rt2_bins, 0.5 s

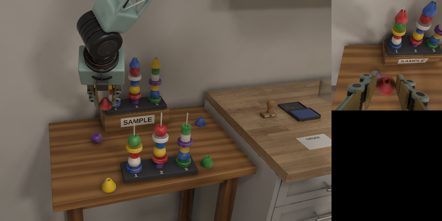R 783 589 228, 59 -10 -80, -19 -98 -1, 42. Base. Camera -197 729 720, 83 -30 -47, -31 -95 5

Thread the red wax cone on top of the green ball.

0 51 85 137 128 128 151 201 128 128 128
